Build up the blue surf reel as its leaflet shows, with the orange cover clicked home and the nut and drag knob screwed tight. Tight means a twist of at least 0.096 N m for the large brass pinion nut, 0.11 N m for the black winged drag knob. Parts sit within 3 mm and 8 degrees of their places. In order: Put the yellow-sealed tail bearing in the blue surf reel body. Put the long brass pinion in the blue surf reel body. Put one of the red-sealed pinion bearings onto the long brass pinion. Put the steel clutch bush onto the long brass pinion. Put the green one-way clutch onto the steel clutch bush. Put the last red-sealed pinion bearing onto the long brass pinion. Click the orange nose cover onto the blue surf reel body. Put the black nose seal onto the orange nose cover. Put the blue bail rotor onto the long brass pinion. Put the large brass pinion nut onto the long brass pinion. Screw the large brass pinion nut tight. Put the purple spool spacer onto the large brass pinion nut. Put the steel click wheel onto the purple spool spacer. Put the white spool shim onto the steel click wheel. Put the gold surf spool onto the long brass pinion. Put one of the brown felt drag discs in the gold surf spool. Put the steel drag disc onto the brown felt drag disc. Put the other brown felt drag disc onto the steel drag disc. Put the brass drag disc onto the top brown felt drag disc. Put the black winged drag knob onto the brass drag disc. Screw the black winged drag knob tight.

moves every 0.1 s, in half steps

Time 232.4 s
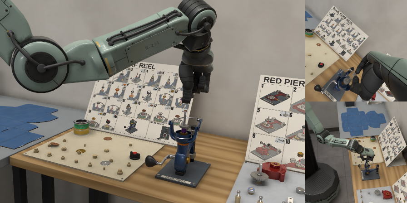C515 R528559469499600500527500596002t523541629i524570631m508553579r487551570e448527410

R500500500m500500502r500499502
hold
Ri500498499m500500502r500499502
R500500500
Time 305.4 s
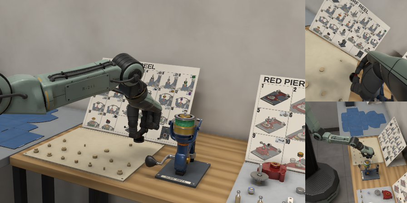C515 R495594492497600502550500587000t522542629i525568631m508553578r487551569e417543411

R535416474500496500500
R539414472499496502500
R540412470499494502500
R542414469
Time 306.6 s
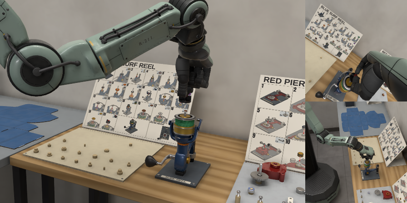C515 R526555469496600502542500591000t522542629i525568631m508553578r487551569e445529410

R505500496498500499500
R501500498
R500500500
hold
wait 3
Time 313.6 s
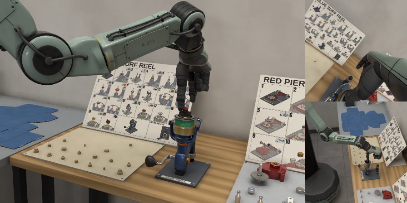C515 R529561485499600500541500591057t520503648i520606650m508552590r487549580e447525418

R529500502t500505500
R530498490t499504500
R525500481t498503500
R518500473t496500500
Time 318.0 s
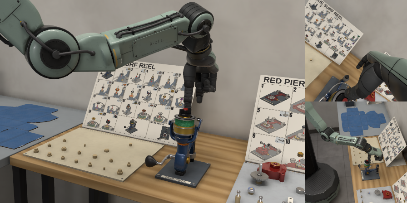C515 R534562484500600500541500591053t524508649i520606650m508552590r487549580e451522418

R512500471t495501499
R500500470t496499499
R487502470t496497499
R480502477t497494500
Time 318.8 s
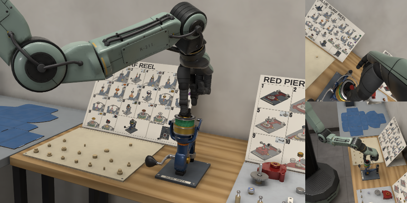C515 R528562477500600500541500591057t516504648i520606650m508552590r487549580e445528414

R482500524t504498500
R493500530t504500500
R504500531t504502500
R514500528
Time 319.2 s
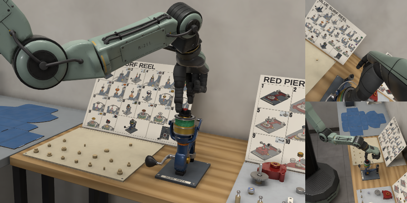C515 R527562483500600500541500591060t520500648i520606650m508552590r487549580e445527416

R523500520t503505501
R527498511t501506501
R530498500t500506501
R529500489t498506500
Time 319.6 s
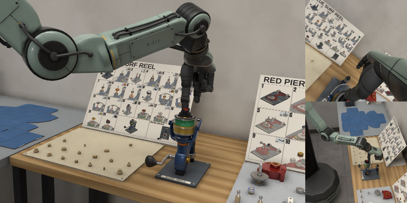C515 R533562485500600500541500591054t524506649i520606650m508552590r487549580e449523419

R523502480t497504500
R516500472t495502500
R504500468t495499500
R492502471t496497500
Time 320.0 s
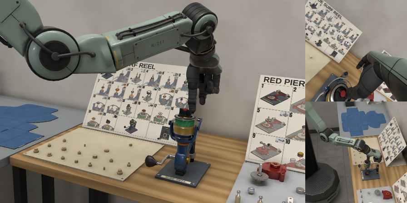C515 R536562480500600500541500591049t521511649i520606650m508552590r487549580e451523416

R482502474t497495500
R479502481t498494499
Rt500494499
Rt501494499
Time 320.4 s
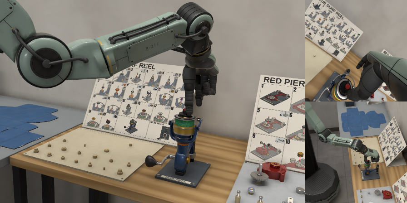C515 R533562476500600500541499591053t517507648i520606650m508552590r487549580e448526414

R500500500t502495500
hold
R493500500t503497500
R483500499
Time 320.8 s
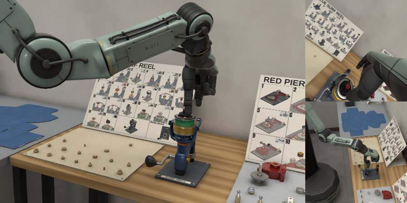C515 R532562476500600500541500591056t518504648i520606650m508552590r487549580e448526414

R476500502t503499500
R480498507
R484500511t503500500
R490500510t503501501
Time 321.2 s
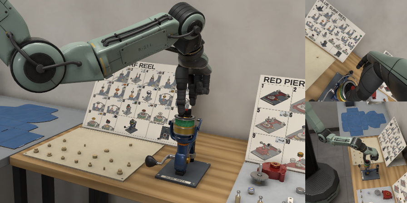C515 R528562478500600500541500591058t519503648i520606650m508552590r487549580e445528414

R494500511t503502501
R497500510
R497500510t503504500
R499500512
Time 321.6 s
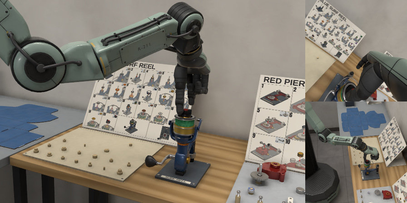C515 R527562479500600500541500591059t518501648i520606650m508552590r487549580e445528415

R499500512t504506500
Rt504508501
Rt505510501
Rt505511501
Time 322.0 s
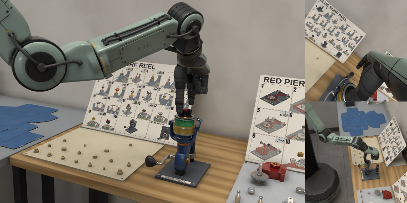C515 R527562480500600500541500591060t518500648i520606650m508552590r487549580e445528415

Rt505512501
Rt505513501
hold
Rt506514501
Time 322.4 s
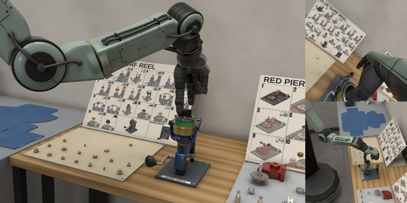C515 R527562480500600500541500591059t518501648i520606650m508552590r487549580e445528415

Rt506514501
R501498506t506515501
R501498498t506515501
R502496491t505515501
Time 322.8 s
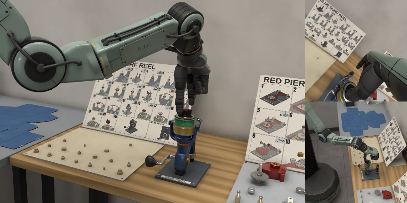C515 R527562478500600500541500591055t521506649i520606650m508552590r487549580e445528415

R504492488t504514500
R504484491
R504470495
R494454495t500505500
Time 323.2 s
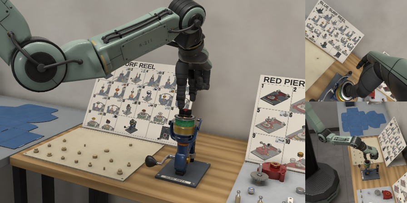C515 R528558477500600501541499591044t524516649i520606650m508552590r487549580e445528414

R475440486t497495500
R457434477t496490500
R442440471t497490500
R440452469
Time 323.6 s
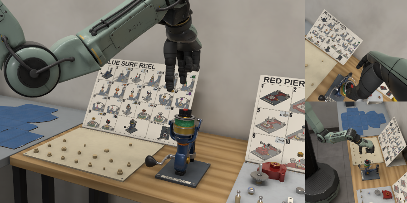C515 R519545472501600501541499591051t520509649i520606650m508552590r487549580e442530412

R453468476t499497500
R473480487
R489492494
R498498499
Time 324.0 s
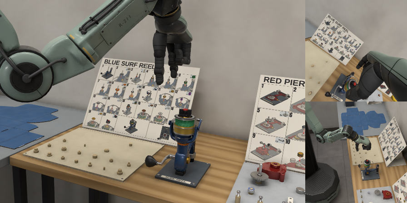C515 R512540469500600500541499591054t519506649i520606650m508552590r487549580e440533411

hold
hold
hold
hold
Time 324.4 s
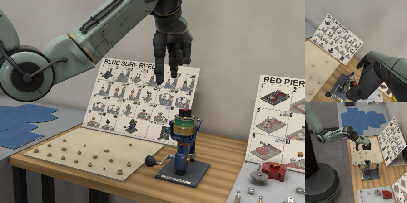C515 R512540469500600500541500591054t519506649i520606650m508552590r487549580e440532411

hold
hold
hold
hold
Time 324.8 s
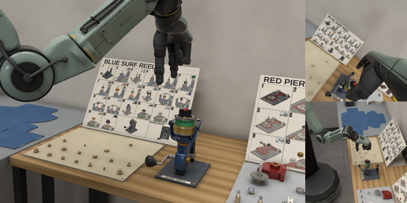C515 R512540469500600500541500591054t519506649i520606650m508552590r487549580e440532411

done
